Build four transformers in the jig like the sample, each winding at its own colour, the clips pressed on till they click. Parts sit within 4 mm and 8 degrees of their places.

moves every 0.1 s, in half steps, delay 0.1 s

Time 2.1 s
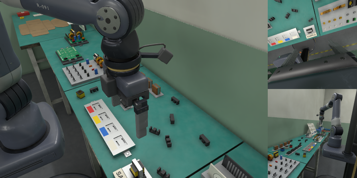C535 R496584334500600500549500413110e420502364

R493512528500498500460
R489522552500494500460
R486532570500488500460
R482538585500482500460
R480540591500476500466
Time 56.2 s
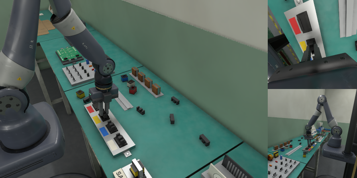C535 R463649411492600495587510549014e441512397

R497502499511500482500
R497502499
R499502498
hold
hold
R499500498500500500510
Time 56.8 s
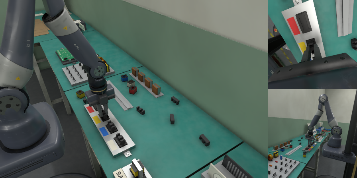C535 R463650411500600500587500549014e439511396

hold
hold
hold
R499494498
R499482498
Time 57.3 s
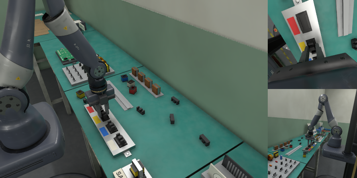C535 R463649411500600500587500549024e439511396

R500468500
R502456499
R517462503500496500500
R542484509500494500500
R568506517500490500505
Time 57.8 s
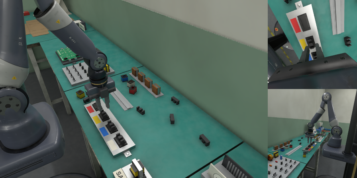C535 R467641412500600500586500551024e434508392

R584516520500488500500
R593520521500488500500
R593522521500488500500
R589520520500490500500
R584518519500492500500
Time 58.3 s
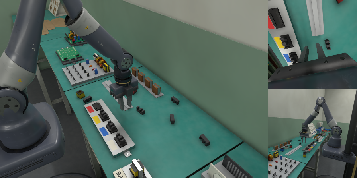C535 R492647418499600500580501560029e450518397

R567512515
R544506510501498497500
R522500505
R507498501
hold
